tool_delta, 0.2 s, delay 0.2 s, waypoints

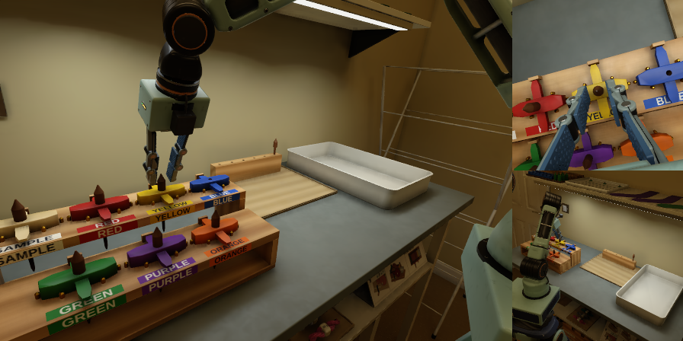R -168 214 516, -26 91 31, 78 1 62, 28. Base. Camera 409, 3 36 93, 100 -7 0

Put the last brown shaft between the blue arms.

R527534468499500500500 B500500500
